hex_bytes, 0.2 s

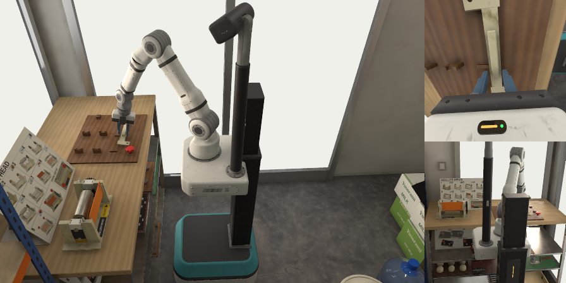R -467 1053 1407, -18 98 -3, 98 18 3, 32. Base. Camera 1099, 0 62 78, 100 -1 0

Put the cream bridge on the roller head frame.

8027FF838800800800B67800800800
